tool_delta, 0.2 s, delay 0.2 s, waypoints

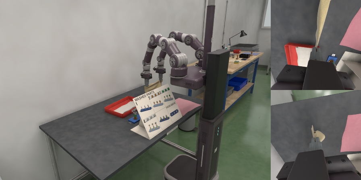R 243 587 1901, 0 100 1, 75 0 -66, 2. L 87 587 1727, 0 100 0, 74 0 -67, 2. Base. Camera 761, -1 34 94, 100 4 0

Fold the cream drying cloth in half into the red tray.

R491486479499500501501 L490488480499500500501 B500499500
